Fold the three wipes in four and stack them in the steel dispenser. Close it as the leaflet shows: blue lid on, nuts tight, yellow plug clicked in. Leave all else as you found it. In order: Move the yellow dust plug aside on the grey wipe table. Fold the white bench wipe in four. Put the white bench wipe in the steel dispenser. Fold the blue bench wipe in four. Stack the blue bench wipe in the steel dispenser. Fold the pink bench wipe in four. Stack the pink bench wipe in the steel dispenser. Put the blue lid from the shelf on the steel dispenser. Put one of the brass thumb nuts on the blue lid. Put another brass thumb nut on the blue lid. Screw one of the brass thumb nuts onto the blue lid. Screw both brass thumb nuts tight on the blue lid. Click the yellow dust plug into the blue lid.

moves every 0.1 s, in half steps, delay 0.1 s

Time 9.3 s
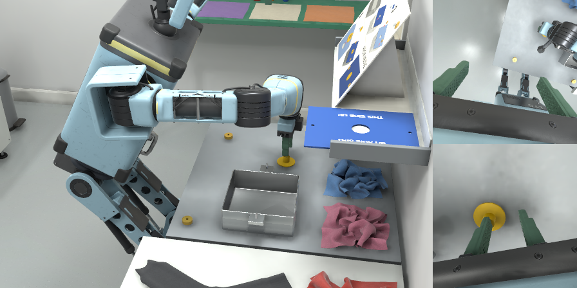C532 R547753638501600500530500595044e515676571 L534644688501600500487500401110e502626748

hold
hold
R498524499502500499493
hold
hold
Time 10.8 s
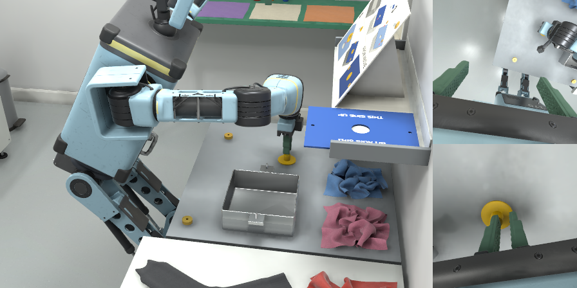C532 R547754637500600498531502595012e515676572 L534644688500600500487500401110e502626749

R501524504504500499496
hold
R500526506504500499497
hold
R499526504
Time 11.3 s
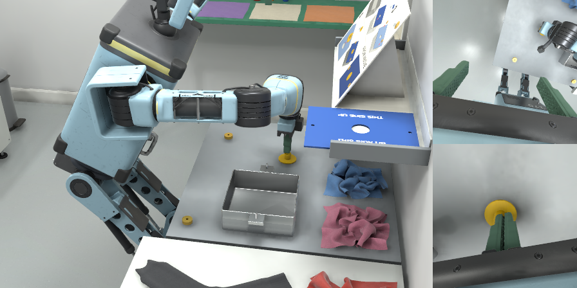C532 R547753637501600499531501595000e515676571 L534644688500600500487500401110e502626748

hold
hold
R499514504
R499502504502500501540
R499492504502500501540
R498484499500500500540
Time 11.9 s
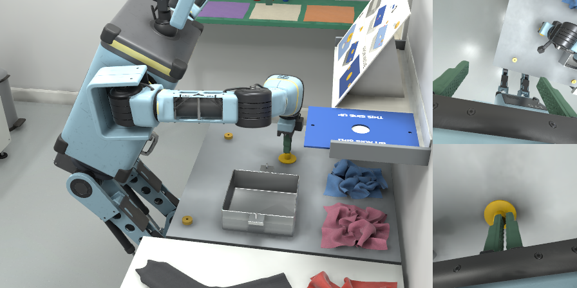C532 R547753638500600500531500595020e515676571 L535644689500600500487500401110e502626749

R501480490501500498530
R503486482
hold
R501500496
hold
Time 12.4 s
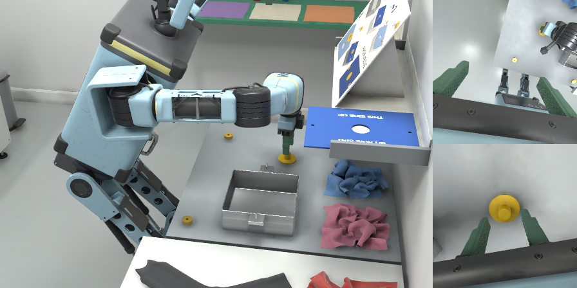C532 R547750635501600500531500595050e514674568 L535644688500600500487500401110e502626748

hold
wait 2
R500502500
R500504500
R500508500
R500510500
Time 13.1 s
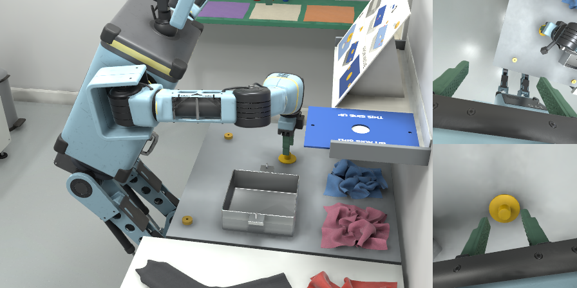C532 R547750635501600500531500595050e514674568 L535644688500600500487500401110e502626748

R500510500
R500510500
R500512500
R500512500
R500512500
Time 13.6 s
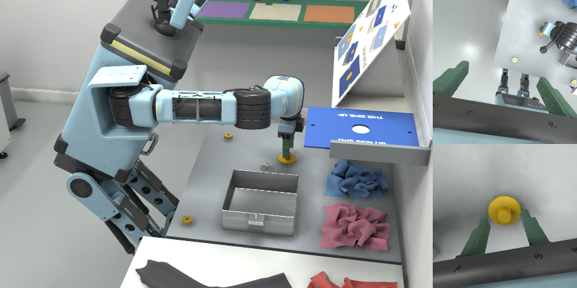C532 R547754635501600500531500595050e515676568 L535644688500600500487500401110e502626748

R500512500
R500510500
R500510500
R500508500
hold
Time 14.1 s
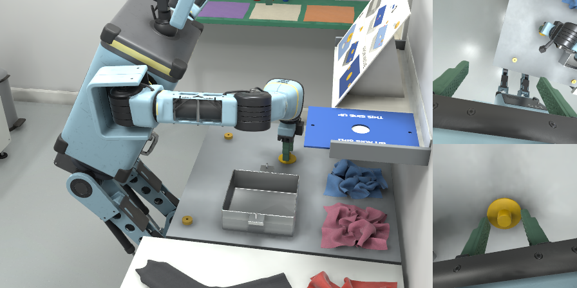C532 R547756635501600500531500595050e515678569 L535644688500600500487500401110e502626748

R500502500
hold
hold
hold
R500500500500500500493
hold
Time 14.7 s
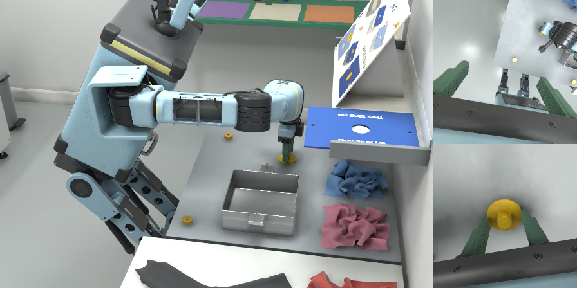C532 R547757635501600500531500595050e515678569 L535644688500600500487500401110e502626748

hold
R500500500500500500493
hold
R500500500500500500493
hold
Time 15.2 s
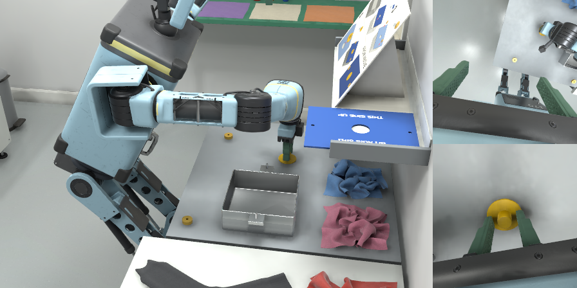C532 R547757635501600500531500595036e515678569 L535644688500600500487500401110e502626748

R500500500500500500493
hold
R500500500500500500493
hold
hold
